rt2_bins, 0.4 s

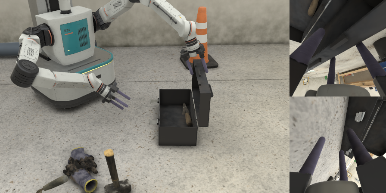R 526 30 99, 58 53 -61, -25 84 49, 67. L 827 343 311, 34 17 -93, -22 97 10, 91. Camera 1681 -911 1023, -62 59 -51, 70 71 -3

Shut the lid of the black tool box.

0 128 128 128 128 128 128 108 118 66 129 134 124 128 60
